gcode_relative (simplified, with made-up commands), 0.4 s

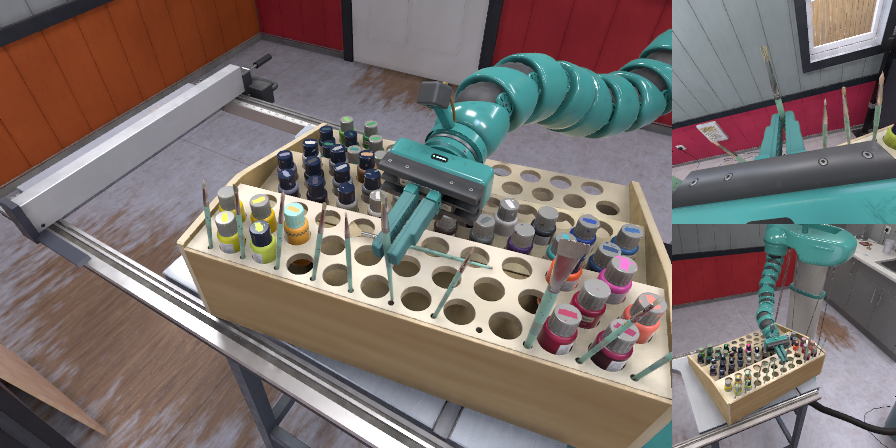R 802 317 265, 54 82 -20, 83 -55 0, 7. Camera 827 628 609, 6 -71 -70, -100 -3 -6

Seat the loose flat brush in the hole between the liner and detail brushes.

G91 G1 X0.8 Y-1.2 Z-8.6 A0.0 B0.0 C0.0 S0.0
